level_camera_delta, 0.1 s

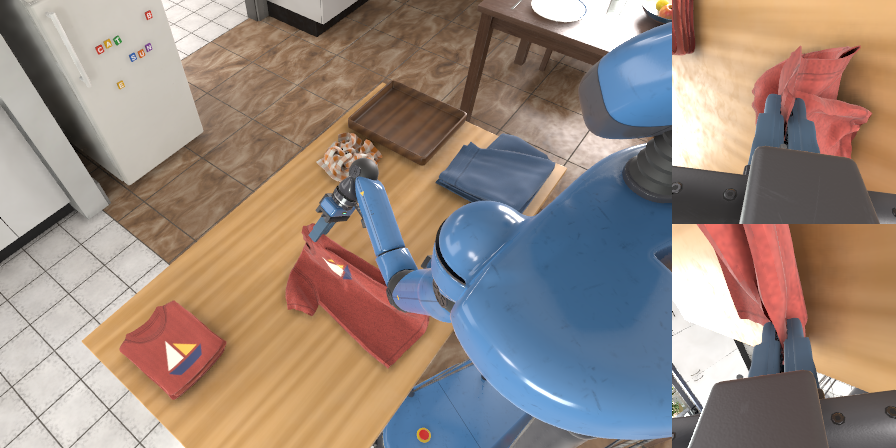R 192 1147 601, -50 71 -50, 51 70 50, 7. L -79 1078 766, -57 76 -32, 55 64 54, 7. Base. Camera 1213, -2 80 60, 100 2 0

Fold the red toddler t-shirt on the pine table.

R499499499500501501501 L498498498500501501501 B500500500
